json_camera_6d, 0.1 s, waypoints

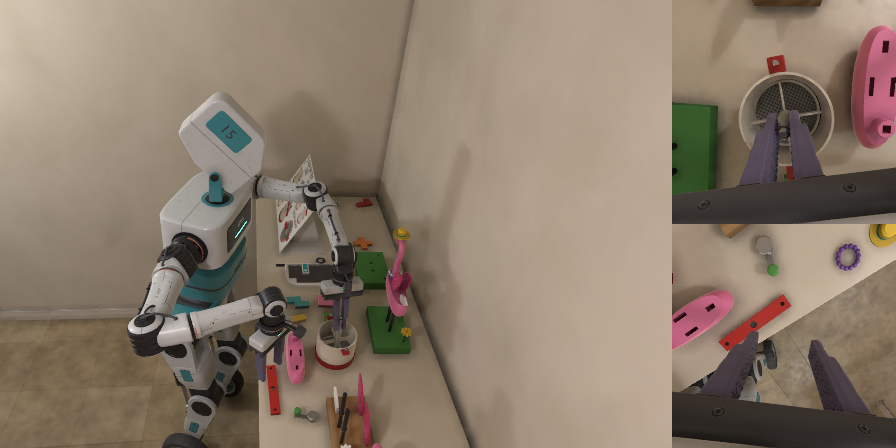R -187 407 1400, -11 81 57, -54 43 -72, 62. L 12 333 1630, -4 92 40, -95 9 -30, 13. Base. Camera 1343, 11 -81 -57
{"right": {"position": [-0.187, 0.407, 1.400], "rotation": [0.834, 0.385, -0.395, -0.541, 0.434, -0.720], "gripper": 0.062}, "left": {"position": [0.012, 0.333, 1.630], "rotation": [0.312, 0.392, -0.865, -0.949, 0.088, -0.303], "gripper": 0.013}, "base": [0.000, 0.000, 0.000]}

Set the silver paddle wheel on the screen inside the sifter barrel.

{"right": {"position": [-0.189, 0.407, 1.399], "rotation": [0.838, 0.377, -0.395, -0.537, 0.432, -0.725], "gripper": 0.062}, "left": {"position": [0.009, 0.359, 1.648], "rotation": [0.312, 0.391, -0.866, -0.949, 0.088, -0.302], "gripper": 0.000}, "base": [0.000, 0.000, 0.000]}
